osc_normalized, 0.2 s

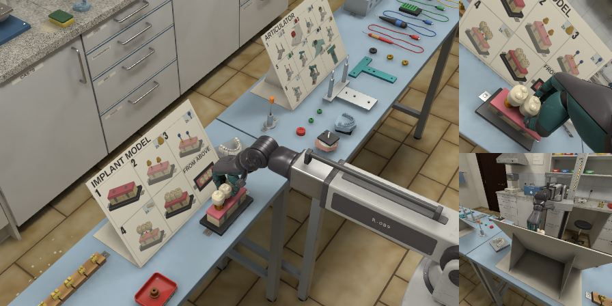R 715 2 984, 0 0 -100, 100 0 0, 29, tips 15 19 122, 21 64 123, 3 63 123, -12 65 119, -27 60 108. Base. Camera 118 890 2227, 38 -59 -71, -84 -54 -1

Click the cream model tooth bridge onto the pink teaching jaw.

[0.000, 0.000, 0.000, 0.000, 0.000, 0.000, 0.69, 0.001, 0.032, -0.013, 0.003, -0.013, -0.001, 0.002, -0.007, -0.001, 0.000, 0.000, 0.000, 0.000, 0.000, 0.000, 0.000, 0.000, 0.000]
